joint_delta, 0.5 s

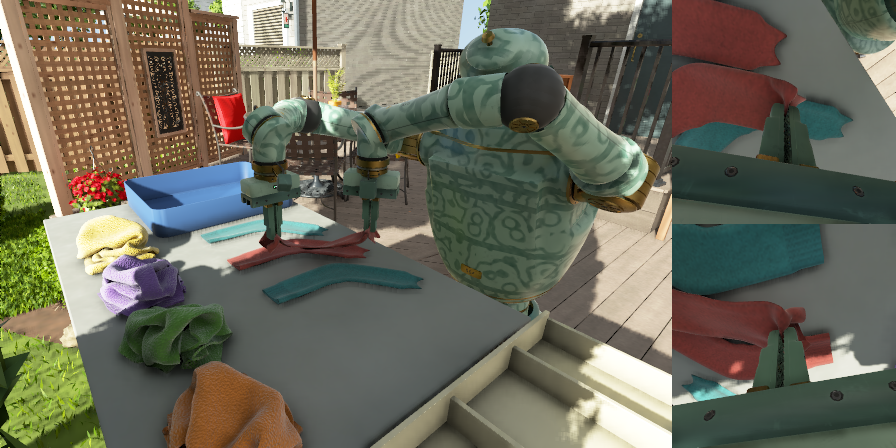R joints 125 34 -101 83 -112 110 -79, 613 -201 898, -1 -1 -100, 100 1 -1, 3. L joints 140 -7 -107 91 149 -85 147, 430 -102 899, -1 0 -100, -57 82 1, 3. Torso joints 153. Base. Camera 977 454 1232, -58 -71 -39, -78 63 1

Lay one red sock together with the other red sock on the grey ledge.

R516588467504495503406499 L434362552305499405538499 T502 B500500500
